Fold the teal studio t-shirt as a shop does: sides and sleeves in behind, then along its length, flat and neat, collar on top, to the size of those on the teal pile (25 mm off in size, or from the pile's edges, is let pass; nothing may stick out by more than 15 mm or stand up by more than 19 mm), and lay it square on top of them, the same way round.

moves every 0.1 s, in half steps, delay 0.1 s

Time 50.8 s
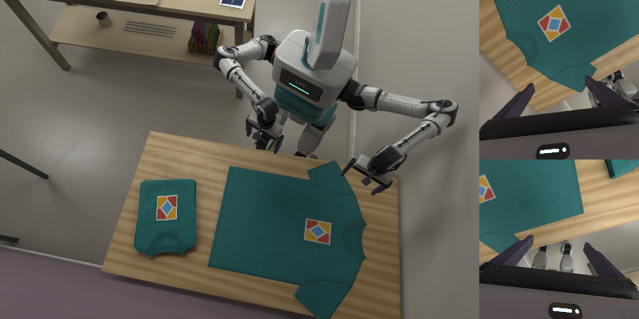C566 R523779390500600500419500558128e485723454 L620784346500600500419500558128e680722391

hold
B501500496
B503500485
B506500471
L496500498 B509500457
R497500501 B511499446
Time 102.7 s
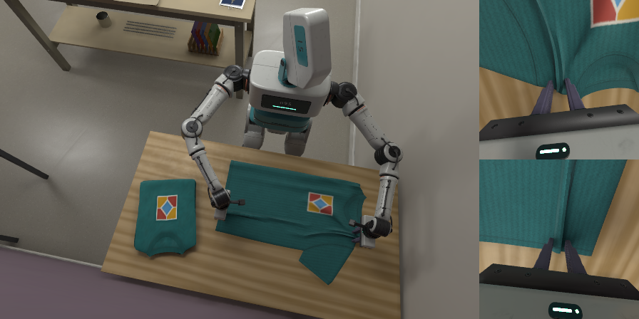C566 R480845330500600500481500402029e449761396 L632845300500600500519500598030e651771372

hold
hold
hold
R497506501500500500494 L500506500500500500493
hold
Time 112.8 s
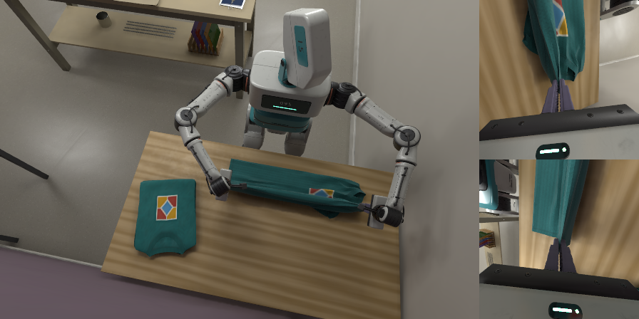C566 R484821359507593536483537409004e445748400 L638822329507593536517464592005e655744375

R495532467495500502500 L495534467495500502500
R495532467493500501500 L494532469493500501500
R494532469493500501500 L494532469493500501500
R493532471493500501500 L494530469493500501500
R493530471493500501500 L496530470493500501500
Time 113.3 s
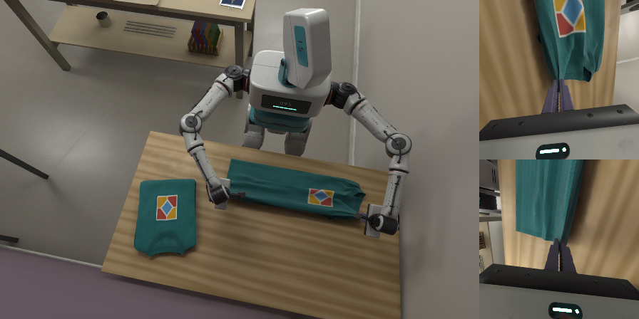C566 R483830351506594532482533407004e449754396 L636830321506595532518468593005e649750370

R495526472493500501500 L495528472493500501500
R495524472495500502500 L495524472494500499500
R495522472495500502500 L495522472496500500500
R496520474496500500500e517506490 L495520472496500500500
R495516476496500500500 L494516473496500500500
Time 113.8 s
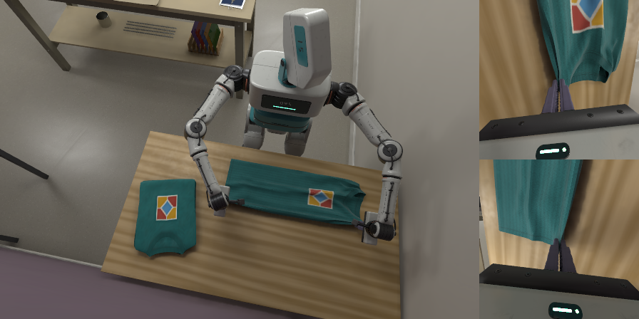C566 R481838342505596527482527405004e454758393 L635838312505596526518473595005e643755367

R497516477 L495514476496500500500
R496514479497500501500 L496514479496500500500
R496512479497500501500 L496512479
R497508481496500500500 L495508482497500501500
R498508484 L496508485
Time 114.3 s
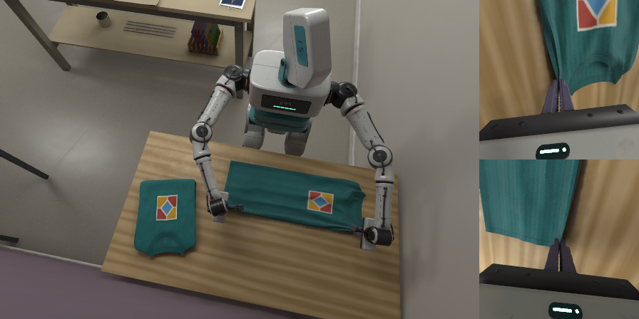C566 R480842336505597524482525405004e459761391 L634842306504597523518476596005e635761363

R497506486497500501500 L497506486498500499500
R498506488 L497506488
R499504493 L499504493498500499500
hold
hold
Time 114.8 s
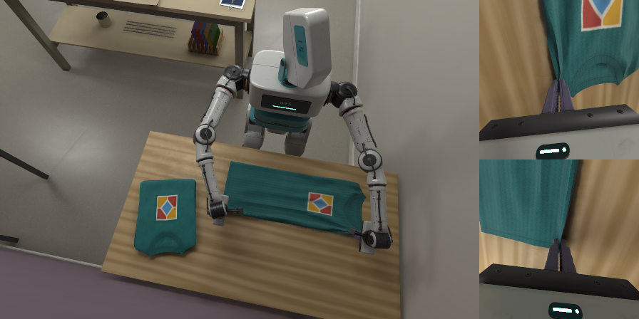C566 R480843332504597523482523404004e462762389 L632844303504597522518478596005e628764362

hold
hold
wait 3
R500500500500500500512 L501498498500500500511
R499500497497500501516 L501498498500500500515
R499504493495500502500 L499504493496500500500
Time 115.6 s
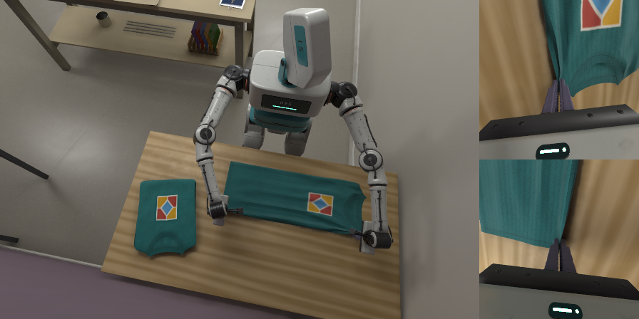C566 R480843332504597523482523404004e462762389 L633843303504598522518478596005e629764362

R500506489491500500515 L497506488490500502519
R501504483488500502500 L495504482488500503500
R498500480488500503504 L495502481488500503523
R496500479488500503500 L496500479488500503500
R495500481488500502504 L496500479488500503525
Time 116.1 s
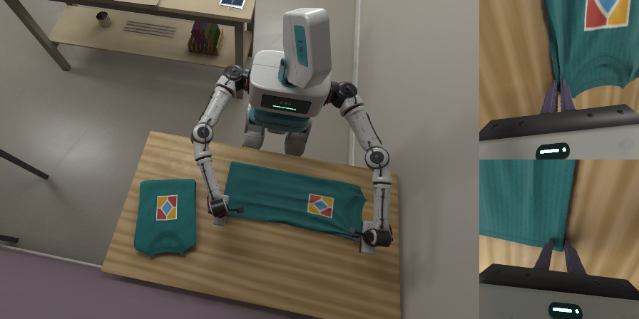C566 R479844328502599513481513403028e460761390 L632844299502599513518487597018e634762363

R495500481488500502500 L495502481488500502500e514486504
R496502483490500502500 L496502483491500500500
R497504488493500501500 L499502487493500501500
R498504490496500500500 L500504491495500502500
R500504496 L500504496
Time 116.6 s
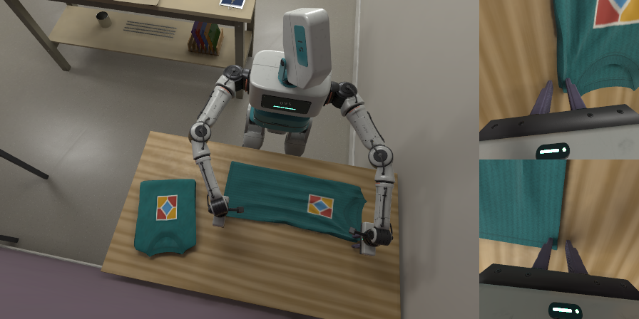C566 R478845324501600505481505402032e458761391 L631845294500600504518496598033e637760364

R501502498498500499503 L499502497498500499503
R499492497 L498492499
R499480497497500501506 L500480500498500499506
R499472497e497478503 L501472498
R501464498499500502505e499476502 L501464498497500501509
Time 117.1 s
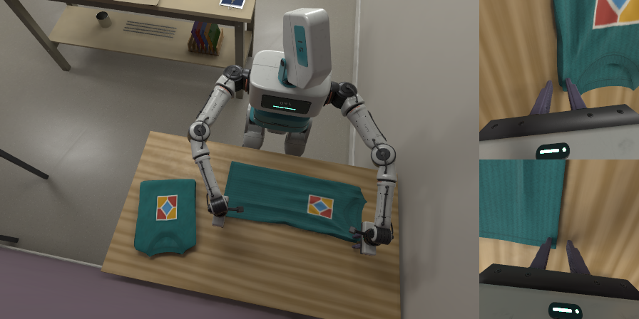C566 R478843323501600503481503402038e457760392 L630843294501600503518497598034e639758365

R501460498498500499500e497472503 L499460502
R501458503498500499506e491474505 L502458505499500502506
R502452512 L503454512
R503452523499500502506 L504452521498500499507
R506452531 L504452530
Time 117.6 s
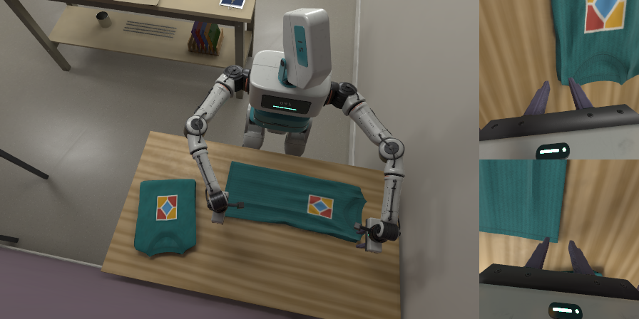C566 R478830325500600501481501402055e454752393 L631830296500600501518499598056e643751367

R508452536498500499505 L508452536499500502505e543462532
R507454540 L508454541e542466534
R507456540 L507456540e542484534
R507458538 L506458537500500500500e539494530
R508462536 L508462536e533488530
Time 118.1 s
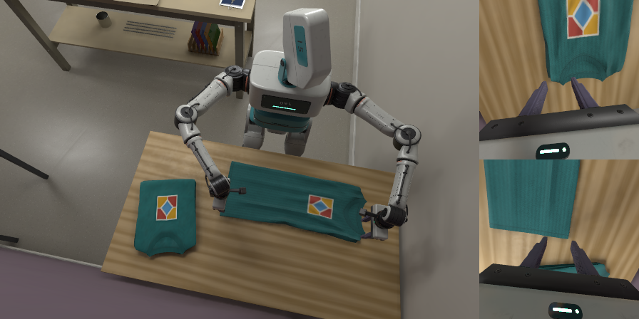C566 R480817335500600500481500402060e446744401 L633817306499600499518501598061e656743376

R508466536 L507466538
R506470535 L506470535
R505474533 L505474533
R506478531e488484519 L506478531
R506482527e491484516 L506482527
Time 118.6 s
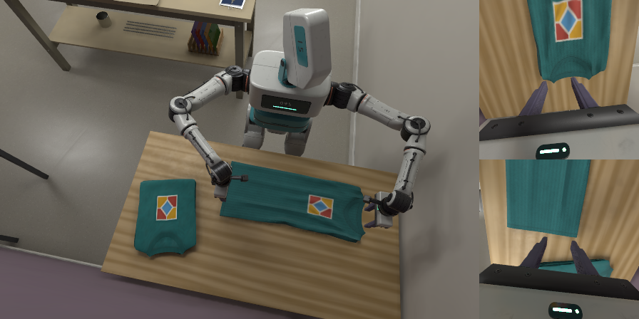C566 R482809345500600500481500402060e441739407 L635809315500600499518501598061e664740384

R504488521 L504486521
R502494512 L502494512
hold
hold
L500500500 B500500501
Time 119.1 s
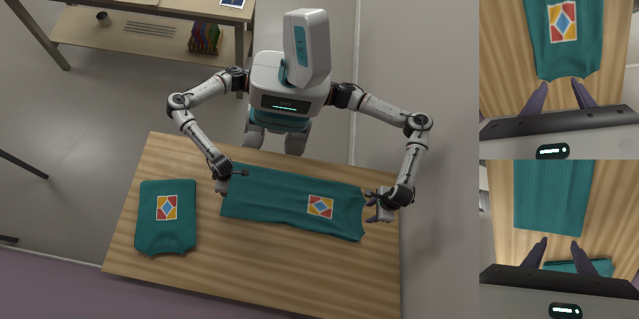C566 R483806348500600500481500402060e439737409 L635806319499600499518501598061e667740388

B502500511
B505500528
R503500497 L503502499 B508500544
L504502500 B509501551
B508501546
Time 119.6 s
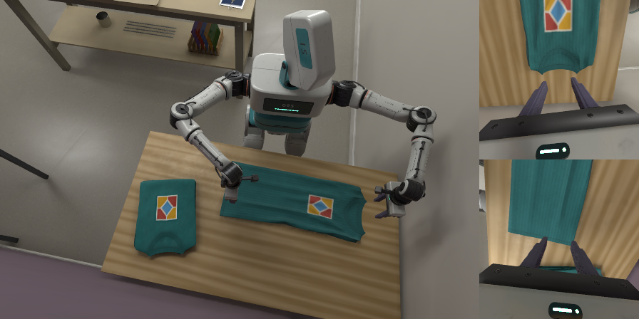C566 R494806339500600500491500400060e443737399 L649806325500600500508501600061e672740395

B506500532
hold
R495500502 L494498498
hold
R500500500 L500500500
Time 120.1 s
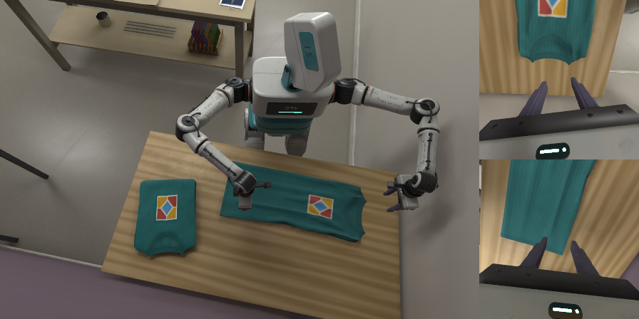C566 R503806333500600500499500400060e450737385 L658806331499600499501501600061e678740404

hold
hold
hold
R505500498500496500500 L489500506500496500500
R512500497500492500500 L479500513500492500500
R518500495500490500500 L472500514500490500500
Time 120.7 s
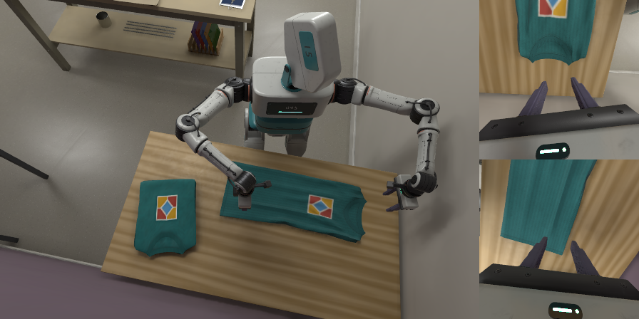C566 R504806333500600500500500400060e450737385 L657806332500600500500500600061e678740404

R520500494500488500500 L469500517500488500500
R523502492500486500500 L463500521500486500500
R526502491500484500500 L457502525500484500500
R526502490500484500500 L451504527502484501500
R528504490498482499500 L449504528502482501500
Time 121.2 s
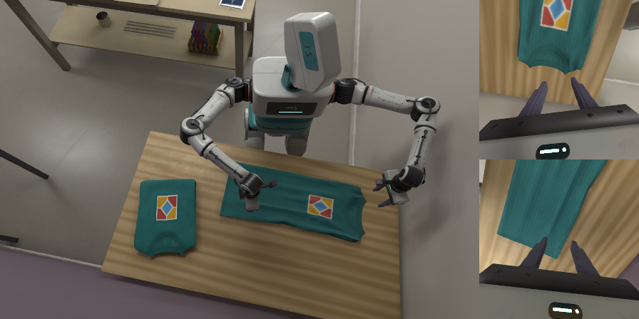C566 R509806332500600501511501401060e455737382 L649806336500600499489501599061e679740406

R531506489498480499500 L446504529500480500500e496488500
R535506489500478500500 L443506530499478502500e494488498
R535506489500476500500 L441508531501476503500e492490492
R535508489500476500500 L438510532502474501500
R535512489500474500500 L436510531500474500500
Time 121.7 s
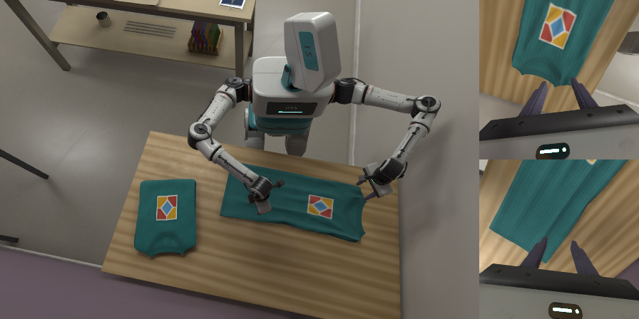C566 R517808329500600501530501404060e462739378 L634808344500600499470501595061e678737405

R538514488498472499503 L436512531502474501503
R540514489498472499500 L436514531501472503500
R540516489500474500500e536506487 L436516533501470503500e478484480
R538516488500472500500e535506489 L436518531500470500500
R538518488498472499500e533510488 L437518529500470500500
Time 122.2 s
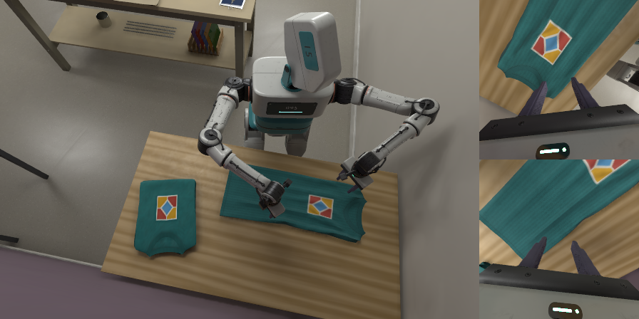C566 R529812325500600501555501417063e472741373 L615812354500600500444500583064e673734400

R537522490498472499500 L437520529501470503500
R537522490500470500500 L440522528501472503500
R535522489500470500500 L442522527500472500500
R534524491498472499500 L444522524500470500500
R532524492499474497500 L444524524501472503500
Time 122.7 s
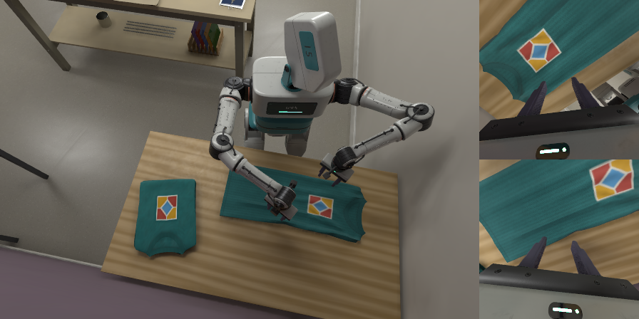C566 R539817322499600501577501436063e482746370 L598817362501600500423501564064e663730391

R532524492500474500500 L447524521501472503500e455488472
R532524492500474500500 L452524521500474500500e457490473
R529524493498474499503 L454524519500474500500e457496473
R527524494498476499500 L457524518501476503500
R525524493500478500500 L461522516499478502500
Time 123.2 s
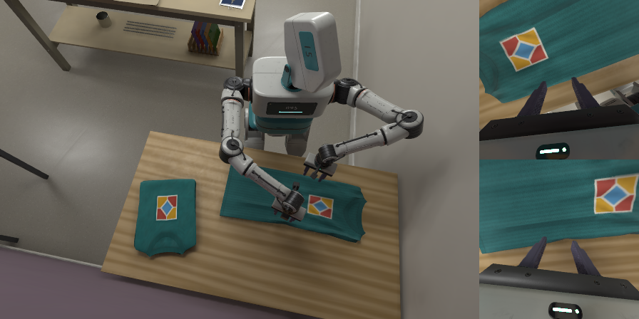C566 R548824320500600500590500457063e491751368 L583824368501600500409501541064e651728383

R522526494500482500500 L464526513500482500500
R519530495498484499500 L467530512500484500500
R517534496498486499500 L472532510500486500500
R517534496500488500500 L477534508501488503500
R514532497500490500500e522512501 L481532505499490502500
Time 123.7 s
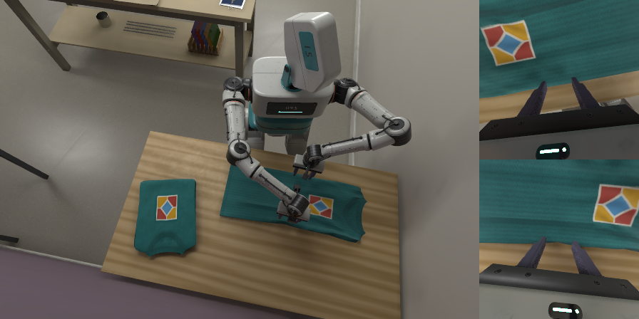C566 R554832319500600500596500474066e498756368 L574832372501600500403501525064e640730376

R512530497500490500500 L481530505500492500500
R508524497498492499500 L483524504500494500500
R509520500500494500500 L488520503500494500500e479502493
R504510500500496500500 L495510502e488498497
hold
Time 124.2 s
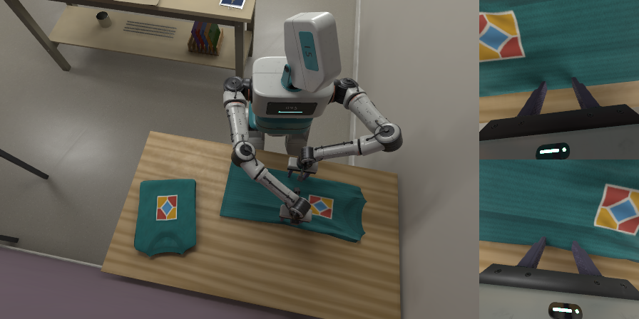C566 R557840318500600500598500482066e503760368 L569840373500600500402500517064e633733373

hold
hold
hold
R500502500 L500502500
R500504500 L500506500
R500508500 L500510500
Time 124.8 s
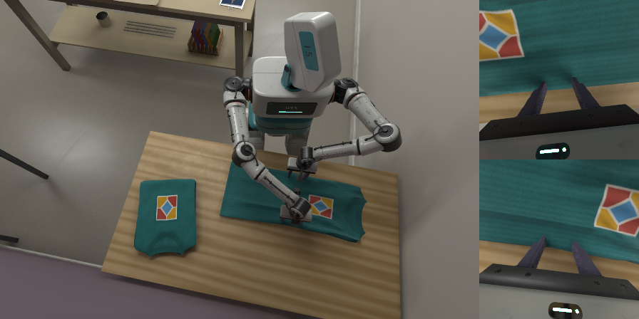C566 R557840318500600500599500483066e503760368 L569840373500600500401500517064e632733373

R500512500500500500497 L500512500
R500514500500500500496 L500514500
R500514500500500500509 L500514500
R501514498 L500512500
R500512500 L500512500
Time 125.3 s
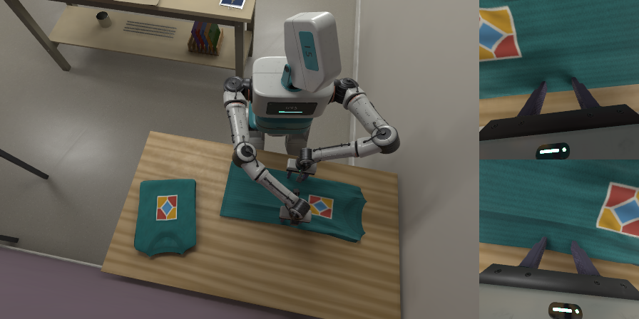C566 R557843318500600500599500483062e503762369 L569843373500600500401500517064e632735372

R502510501 L500510500
R500508500 L500506500
L500506500
R499506502500500500493 L500506500500500500495
hold
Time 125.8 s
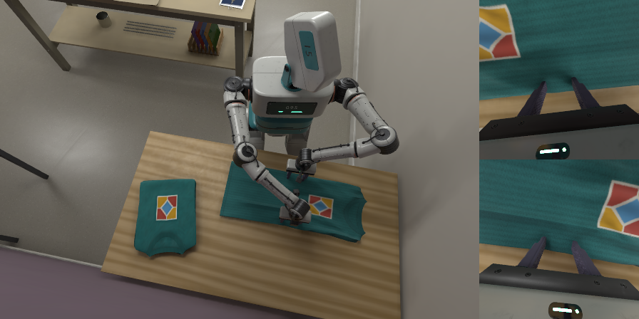C566 R557845318500600500598500483065e504763369 L569845373500600500401500517064e631736371

hold
R500506500500500500504
hold
hold
R500506500503500499494 L502506501500500500493
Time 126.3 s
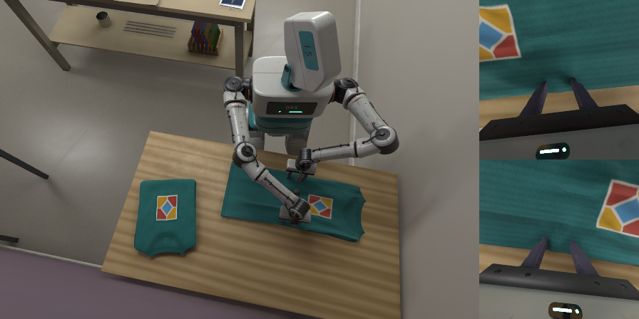C566 R557845318500600499598500483059e503763369 L569845373500600500401500517059e631736371

hold
R502506501500500500500
hold
hold
hold
R500506500500500500494 L502506501502500501494
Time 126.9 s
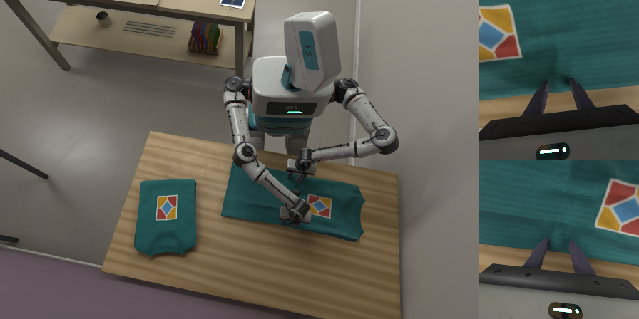C566 R557845318500600500598500483052e504763369 L569845373500600500401500517052e631736371

hold
hold
hold
hold
L500506500
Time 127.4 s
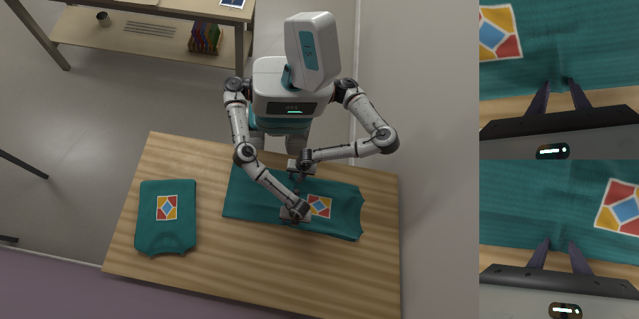C566 R557845318500600500598500483047e503763369 L569845373500600500401500517047e632736371

R500506500501500498494 L500506500500500500494
hold
R500506500500500500494
hold
hold
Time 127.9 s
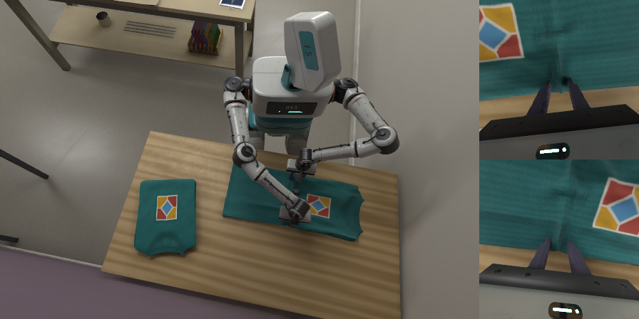C566 R557845318500600500598500482041e503763369 L569845373500600500401500517041e632736371

hold
R500506500502498501493 L502506501501500498493
hold
R501506503500500500500
hold
R500506500
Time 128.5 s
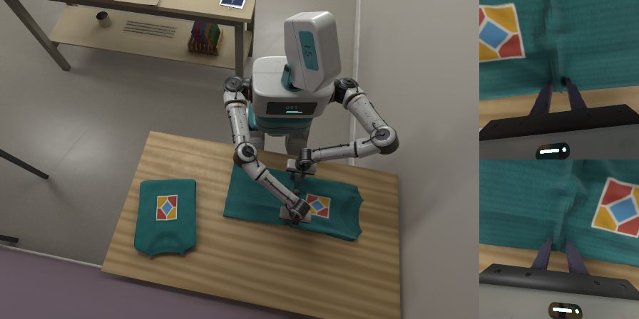C566 R557845318500600500599500483034e504763369 L569845373500600500401500517034e631736371

hold
R500506500501500498494 L500506500502500501494
hold
L502506501500500500500
hold
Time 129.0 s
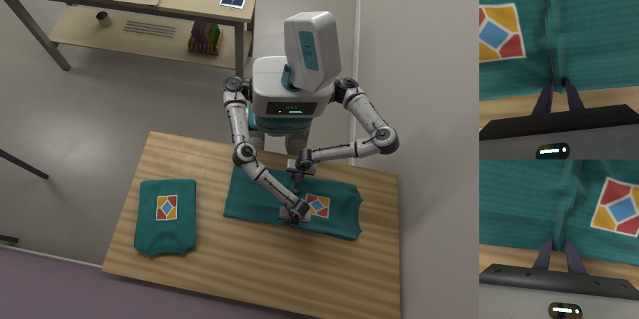C566 R557845318501600500599499483029e503763369 L569845373500600500401500517029e631736371

R500506500502500501494 L502506501500500500493
hold
R502506501500500500500
hold
R500506500500500500492 L502506501501500498493
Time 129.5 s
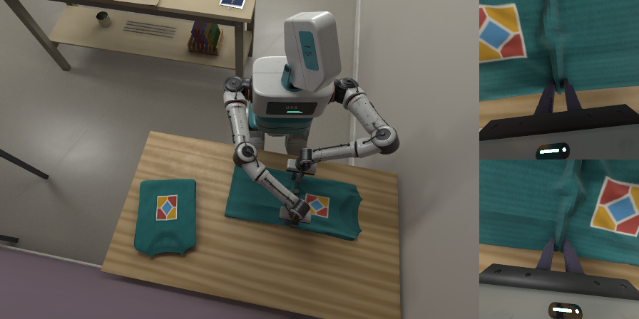C566 R557845318500600500599500483023e504764369 L569845373500600500401500517023e632736371

hold
hold
hold
R500506500500500500492 L500506500502500501492
R500506500500500500492 L500506500502500501492
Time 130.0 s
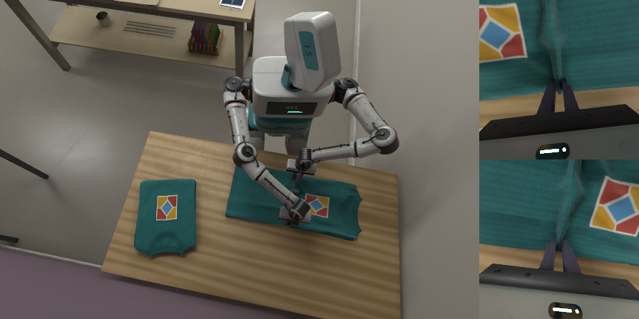C566 R557845318500600500599500483008e503763369 L569845373500600500401500517010e631736371

L502506501500500500495
L502506501500500500495
L502506501500500500495
hold
hold
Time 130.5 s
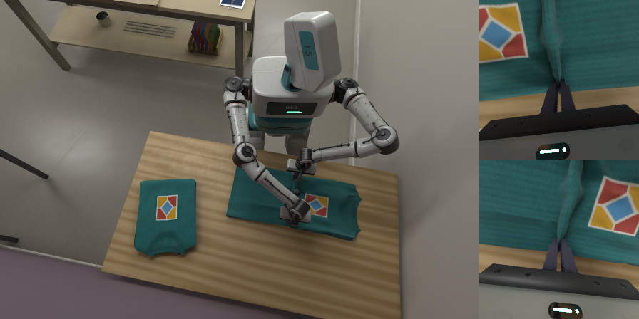C566 R557845318500600500599500483008e503763369 L569845373500600500401500517008e632736371

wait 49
R504494502 L497494501
R506480501 L493480501501500498500
R505470498501500498500 L495470502
R501464498 L497464501
R498460499499500497500 L499460502501500498500e503472512
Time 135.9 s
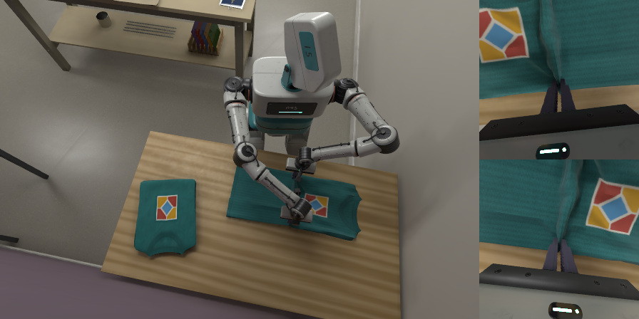C566 R558841318501600500599499483008e504762369 L568841373501600500401501517008e631734372

R500458500e489470500 L499458502
R498454499 L499454502499500497500
R500450500501500498500 L502452501
R500448500 L499448502501500498500
R498446499499500497500 L497446501502500496500
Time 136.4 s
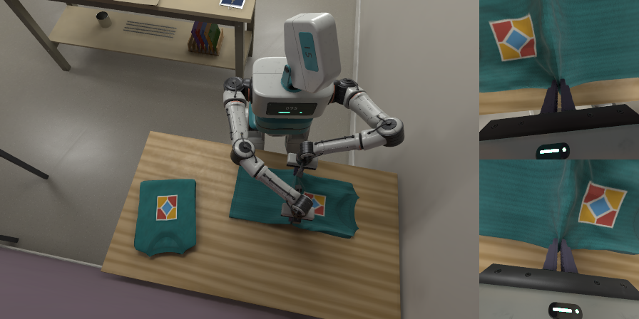C566 R558829318502600500598498483008e501755368 L568829373502600499401502517008e633727376

R497444501499500497500 L498444499
R497438501500500496500 L497440501499500497500e501466518
R497436503 L499436502499500497500
R497432503499502497500 L498432504500502496500
R494430504500502496500 L498430504500502496500
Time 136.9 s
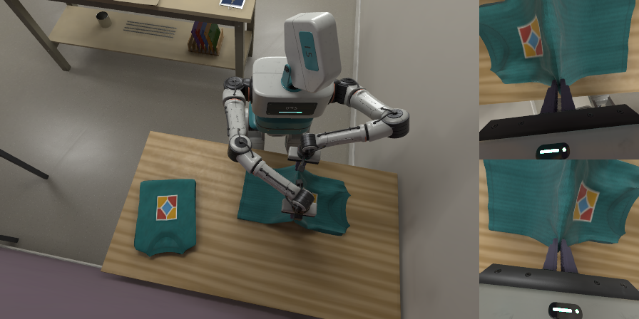C566 R557812318505600499598495483008e498747369 L567812374504600499402504517008e635719380

R494428504500502496500e490462509 L499428502498502495500
R492428503500504496500e492460509 L498428504499502493500
R491428505500504496500e489464510 L498428504501504494500
R489426504499504493500 L497428501501506494500
R487426505499506493500 L499428502499506493500
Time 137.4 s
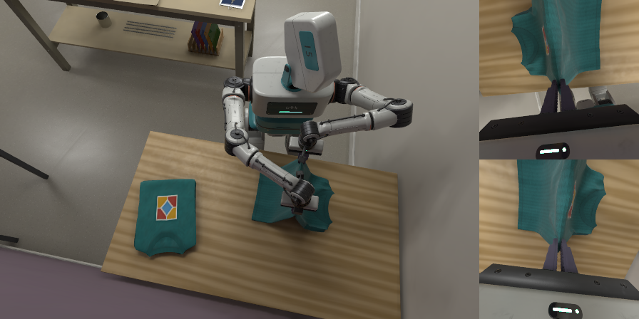C566 R555792319509600498598490480008e495737371 L567792375509600498402509520008e634712386

R482426505500510491500 L502426501498510490500e483470523
R477426508498514490500 L504426500497514488500
R474428509497516488500 L504428500497516488500
R473432508497518488500e454468519 L508432497495518487500
R472440510497520488500 L509440495495520487500
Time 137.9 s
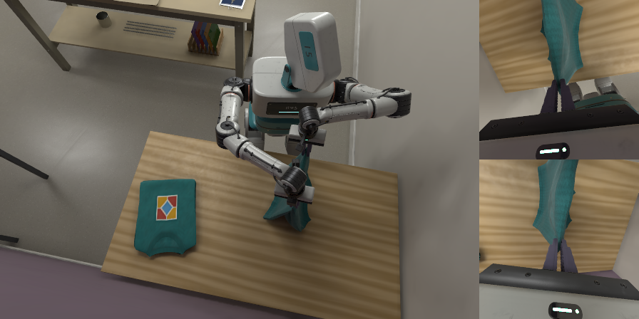C566 R550771321518598494594481470008e487729375 L567771375517598495406518530008e630705391

R471448511495522487500 L509448495493522486500
R466454507494524484500 L507456488494524484500e478482516
R463458504492526483500 L509460480492526483500e476476525
R462462501491528485500 L509462474490528483500e480474531
R462466501489528484500 L509464469487530484500e481474533
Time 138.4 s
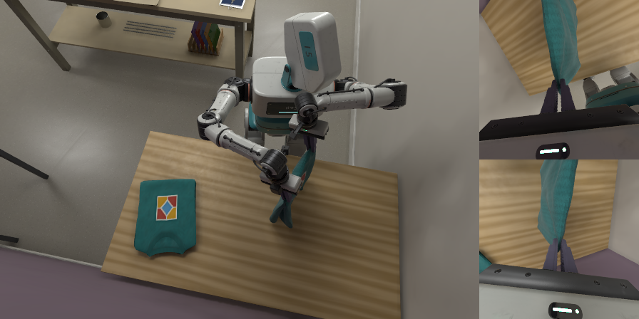C566 R542758323528595485583468454008e470724381 L569758373527595486417531546008e624699396

R462470501489528484500 L509470465487530484500e489476530
R462474501489530484500 L507476464487530485500e496486520
R467482501489530486500 L508482462486530487500e503496508
R471486502488528488500 L508486462486528487500e509500504
R474488504487526490500 L507488464487526490500
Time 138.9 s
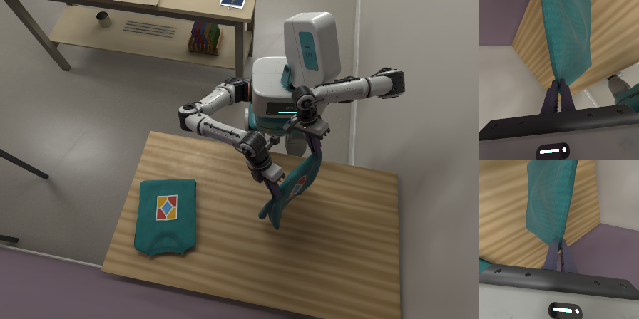C566 R531750323535587464559450437008e454723389 L572750362534587464440550563008e622695402

R476492505489524491500 L504492465487526490500
R479494504490524493500 L504494465488524493500
R480496502490524493500 L504494465490524493500
R483494504490522493500 L504496467490522493500
R483496504489520495500 L504496467489520495500
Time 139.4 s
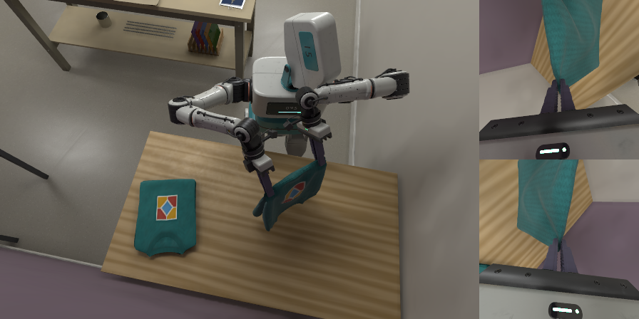C566 R524747324531579446539438432008e445724397 L573747352530579447461561569008e627696402

R485496504491520496500e488492519 L501496468489520495500
R488496503491518496500e490490518 L503496468489520495500
R488498502493516497500 L501498472491518496500
R490498502493516497500 L500498474493516497500
R492498503492516499500 L500498474493516497500
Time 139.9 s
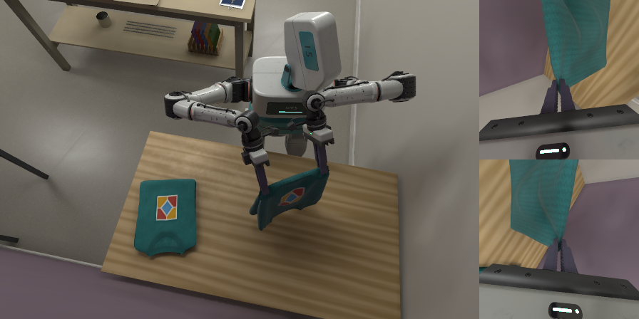C566 R521746325523572434523430432008e441722401 L574746344523572434477569568008e633698400

R493500501492514499500 L500498476492514499500
R495500502494512499500 L499500478492512499500
R495498502496510498500 L499500482494510498500
R497498501498506499500 L500498491496506498500
hold
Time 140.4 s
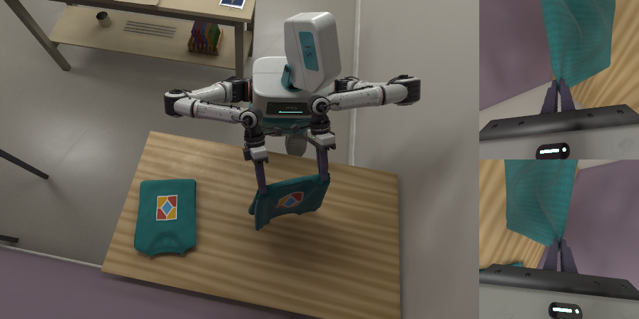C566 R519746326516567428514426434008e441721402 L574746338516567428486574566008e637700399

L500500500
hold
hold
hold
B497500500
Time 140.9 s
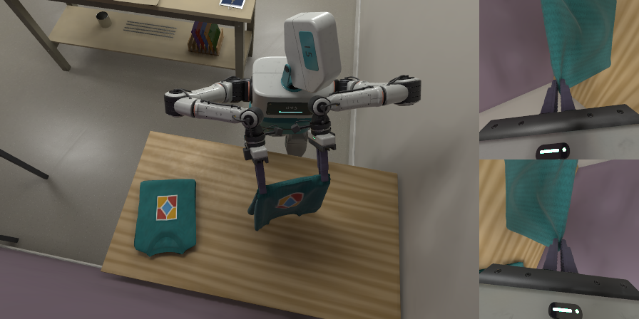C566 R519746326515567427513426434008e442721402 L574746337515567427487575565008e638700399

L500500500500502500500 B488500500
B473500500
B458500500
B449500500
B446500499
